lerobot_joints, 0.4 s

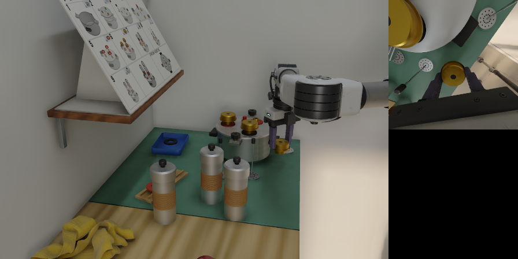R joints -48 94 95 126 90 83 -36, 619 -100 102, 1 -1 -100, -66 -75 0, 52. Torso joints 665. Base. Camera 466 1092 633, 33 -86 -38, -94 -35 -1
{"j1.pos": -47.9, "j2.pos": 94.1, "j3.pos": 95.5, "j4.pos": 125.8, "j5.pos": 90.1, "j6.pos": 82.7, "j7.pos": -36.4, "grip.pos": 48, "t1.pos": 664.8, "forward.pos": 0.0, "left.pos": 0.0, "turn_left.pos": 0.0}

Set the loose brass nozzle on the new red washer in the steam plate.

{"j1.pos": -40.8, "j2.pos": 101.9, "j3.pos": 86.6, "j4.pos": 117.8, "j5.pos": 78.1, "j6.pos": 87.3, "j7.pos": -71.1, "grip.pos": 39, "t1.pos": 667.9, "forward.pos": 0.0, "left.pos": 0.0, "turn_left.pos": 0.0}
